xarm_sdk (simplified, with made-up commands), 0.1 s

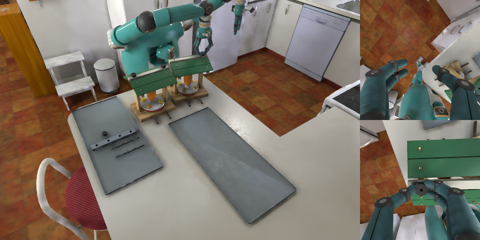R 377 131 259, 0 -1 -100, -21 -98 1, 15, tips 0 -16 144, 12 16 145, -12 17 146. L 343 399 318, 0 0 -100, 65 -76 0, 50, tips 0 34 146, 12 -33 146, -12 -33 146. Base. Camera 1319 -614 874, -61 39 -69, 53 85 0
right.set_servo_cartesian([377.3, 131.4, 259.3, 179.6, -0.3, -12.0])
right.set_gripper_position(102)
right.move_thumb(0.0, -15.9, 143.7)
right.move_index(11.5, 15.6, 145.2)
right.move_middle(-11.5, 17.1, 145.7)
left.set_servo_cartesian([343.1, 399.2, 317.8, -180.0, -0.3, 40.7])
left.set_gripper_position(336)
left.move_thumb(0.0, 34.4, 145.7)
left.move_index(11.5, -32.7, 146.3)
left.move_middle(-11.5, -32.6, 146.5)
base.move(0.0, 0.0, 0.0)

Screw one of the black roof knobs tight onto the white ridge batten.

right.set_servo_cartesian([378.6, 131.9, 254.5, 179.6, -0.3, -21.2])
right.set_gripper_position(4)
right.move_thumb(0.0, 6.7, 132.7)
right.move_index(11.5, -0.2, 139.1)
right.move_middle(-11.5, -3.1, 137.4)
left.set_servo_cartesian([343.4, 399.2, 317.4, -179.9, -0.3, 40.7])
left.set_gripper_position(340)
left.move_thumb(0.0, 34.5, 145.7)
left.move_index(11.5, -33.0, 146.3)
left.move_middle(-11.5, -32.4, 146.5)
base.move(-0.1, 0.2, 0.0)
